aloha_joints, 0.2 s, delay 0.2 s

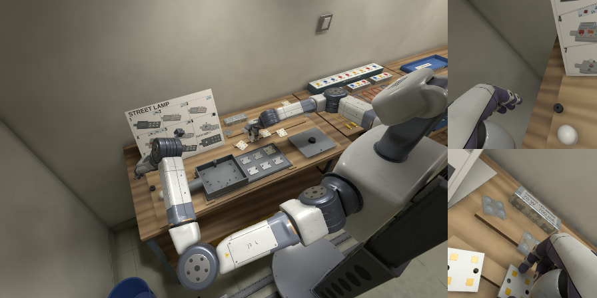R joints 78 21 -90 93 -138 84 -92, 607 -34 36, 0 0 -100, 98 -20 0, 21, tips 15 21 125, 15 71 125, 7 43 74, -10 40 66, -21 39 59. L joints 52 74 -31 100 55 -89 47, 543 512 202, 0 0 -100, -83 -55 0, 96, tips 15 12 123, 21 -106 124, 4 -106 125, -13 -107 122, -28 -104 102. Torso joints 641. Base. Camera -17 581 854, 57 -39 -72, -59 -80 -4
[0.908, 1.286, -0.535, 1.750, 0.952, -1.559, 0.827, 1.00, 0.015, 0.012, 0.123, 0.021, -0.106, 0.124, 0.004, -0.106, 0.125, -0.013, -0.107, 0.122, -0.028, -0.104, 0.102, 1.369, 0.362, -1.578, 1.626, -2.412, 1.459, -1.604, 0.22, 0.015, 0.021, 0.125, 0.015, 0.071, 0.125, 0.007, 0.043, 0.074, -0.010, 0.040, 0.066, -0.021, 0.039, 0.059, 0.641, 0.000, 0.000, 0.000]

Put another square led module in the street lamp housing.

[0.908, 1.285, -0.535, 1.749, 0.952, -1.560, 0.826, 1.00, 0.015, 0.012, 0.123, 0.021, -0.106, 0.124, 0.004, -0.106, 0.125, -0.013, -0.107, 0.122, -0.028, -0.104, 0.102, 1.368, 0.362, -1.579, 1.625, -2.412, 1.458, -1.605, 0.02, 0.015, 0.026, 0.125, 0.015, 0.070, 0.125, 0.007, 0.043, 0.074, -0.010, 0.040, 0.066, -0.021, 0.039, 0.059, 0.641, 0.000, 0.000, 0.000]
